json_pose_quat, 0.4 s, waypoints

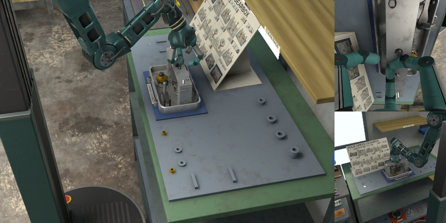R 445 122 990, 1 0 -100, -88 48 -1, 13, tips 0 -30 137, 7 4 136, -5 3 135. Base. Camera 151 -1169 1941, 14 73 -66, 98 -19 -1
{"arm": {"position": [0.445, 0.122, 0.990], "rotation": [0.004, -0.508, 0.861, -0.001], "gripper": 0.013, "thumb": [0.000, -0.030, 0.137], "index": [0.007, 0.004, 0.136], "middle": [-0.005, 0.003, 0.135]}, "base": [0.000, 0.000, 0.000]}

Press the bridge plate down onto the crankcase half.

{"arm": {"position": [0.443, 0.122, 0.982], "rotation": [0.000, -0.508, 0.861, 0.000], "gripper": 0.016, "thumb": [0.000, -0.009, 0.127], "index": [-0.018, -0.011, 0.110], "middle": [0.018, -0.010, 0.111]}}
